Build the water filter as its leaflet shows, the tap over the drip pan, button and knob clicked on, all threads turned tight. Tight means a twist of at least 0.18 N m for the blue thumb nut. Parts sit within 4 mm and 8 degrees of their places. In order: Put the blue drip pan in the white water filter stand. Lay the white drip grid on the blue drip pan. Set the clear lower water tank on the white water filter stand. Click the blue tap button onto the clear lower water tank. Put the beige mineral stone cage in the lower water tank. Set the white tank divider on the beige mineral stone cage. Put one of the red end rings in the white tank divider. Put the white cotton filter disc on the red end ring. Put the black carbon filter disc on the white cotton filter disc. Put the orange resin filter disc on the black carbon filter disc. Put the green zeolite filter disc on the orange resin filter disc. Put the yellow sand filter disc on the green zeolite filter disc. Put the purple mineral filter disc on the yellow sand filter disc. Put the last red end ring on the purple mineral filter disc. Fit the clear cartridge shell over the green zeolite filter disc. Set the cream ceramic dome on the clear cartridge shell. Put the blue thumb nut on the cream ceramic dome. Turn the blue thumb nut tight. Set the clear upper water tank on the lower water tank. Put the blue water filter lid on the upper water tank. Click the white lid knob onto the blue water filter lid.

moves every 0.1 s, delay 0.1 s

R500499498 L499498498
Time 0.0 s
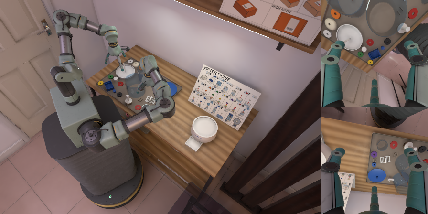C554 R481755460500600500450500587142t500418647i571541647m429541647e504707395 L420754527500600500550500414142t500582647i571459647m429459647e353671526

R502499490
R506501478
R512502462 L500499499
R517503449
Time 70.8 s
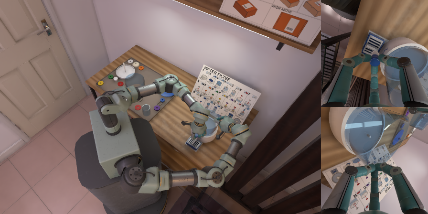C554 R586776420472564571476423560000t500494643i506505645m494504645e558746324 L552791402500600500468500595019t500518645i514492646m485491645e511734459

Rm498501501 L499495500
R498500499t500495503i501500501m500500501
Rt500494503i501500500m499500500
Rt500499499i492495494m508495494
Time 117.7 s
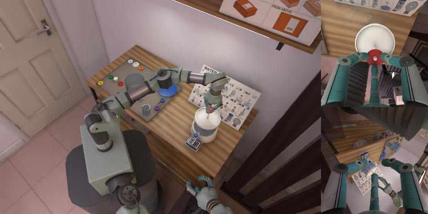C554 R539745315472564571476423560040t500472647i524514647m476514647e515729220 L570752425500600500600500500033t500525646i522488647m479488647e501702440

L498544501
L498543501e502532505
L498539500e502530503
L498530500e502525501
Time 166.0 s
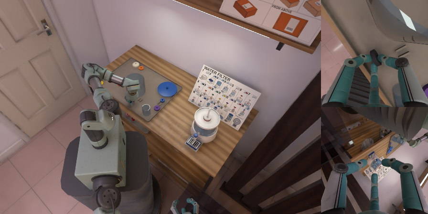C554 R523745293491564576493423564040t500472647i524514647m476514647e476730207 L441810482481597517566500575014t500518647i512493647m489493647e386729479

Lt500496499i496503498m503502498
Lt500491497i490506495m507505495
Lt500488495i485509492m511507492
L499496500t500489494i489507493m510508492
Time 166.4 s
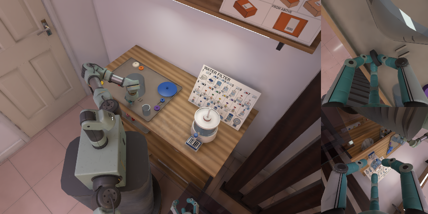C554 R523745293491564576493424564040t500472647i524514647m476514647e476730207 L441810482481597517566500575008t500516647i508494645m493494646e386729479

L499484500t500489495i490508494m510508493
L499469500500499500500
L502455501501495498500
L505449502502490497500e494490497
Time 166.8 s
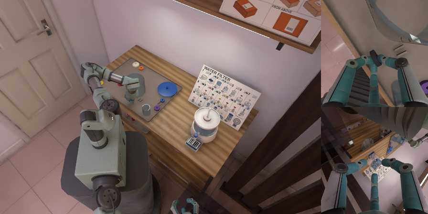C554 R523745293491564576493424564040t500472647i524514647m476514647e476730207 L441804482481597517566500575005t500516646i506495644m494495645e386727479

L510454504503484495500
L513463505504480494500
L514474506505477494500
L515480506506477494500
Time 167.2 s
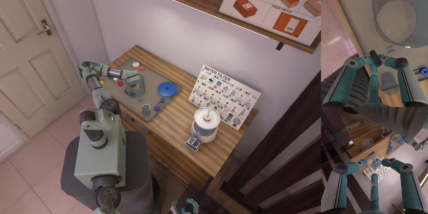C554 R523745293491564576493423564040t500472647i524514647m476514647e476729207 L444790484483597518551493586005t500516646i506495644m494495645e384725478

L515485506507477494500
L515488506507477494500
L514492506508477495500
L515495507508477495500
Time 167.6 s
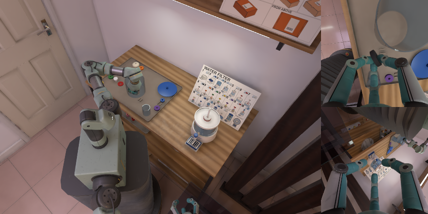C554 R523745293491564576493424564040t500472647i524514647m476514647e476729207 L450785486485597521526484595005t500516646i506495644m494495645e388725481

L515498506508477496500e522494512
L515499506508477497500e524491512
L515500505508477497500e527491512
L515500506509477498500e528498511
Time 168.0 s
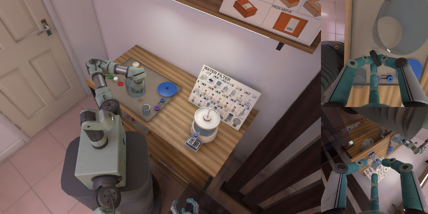C554 R523745293491564576493424564040t500472647i524514647m476514647e476730207 L455784488482595525500474597005t500516646i506495644m494495645e395724484

Re501503501 L515500506509477498500e529502511
L515500506509477499500e531503511
Re500499500 L516499506509477499500
L516501506509478500500
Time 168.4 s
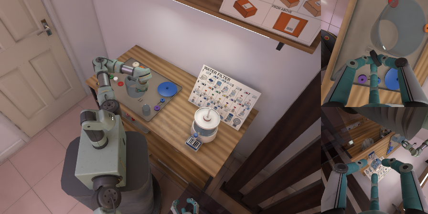C554 R523745293491564576493424564040t500472647i524514647m476514647e476731208 L460784490477593530474465590005t500516646i506495644m494495645e404724488

L516501506509478501500
L515502506509477502500
L515505506509477502500
L516509506508477502500
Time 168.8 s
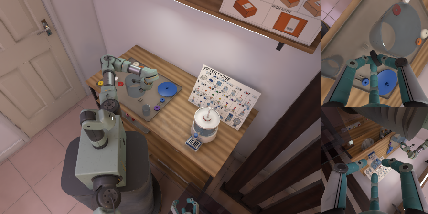C554 R523745293491564576493424564040t500472647i524514647m476514647e476730207 L465785493467589532453455576005t500516646i506495644m494495645e415724491

L516514506508477503500
L516519506508477504500
L516522506508477505500
L515525506508478505500
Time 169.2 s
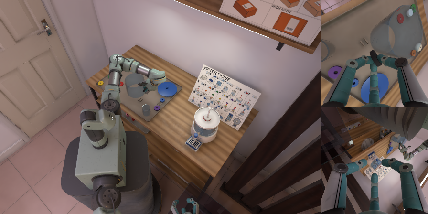C554 R523745293491564576493424564040t500472647i524514647m476514647e476730207 L470790495456585530437447556005t500516646i506495644m494495645e428724492

L516525507507478505500
L515526507507478505500
L516526507506477506500
L515527507506478506500
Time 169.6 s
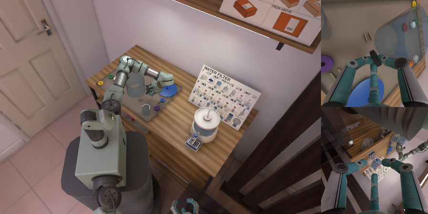C554 R523745293491564576493424564040t500472647i524514647m476514647e476730207 L475799497443579523429439534005t500516646i506495644m494495645e442727492

L513528505504482505500
L509527504503487503500
L504520502
L501510501501497500500
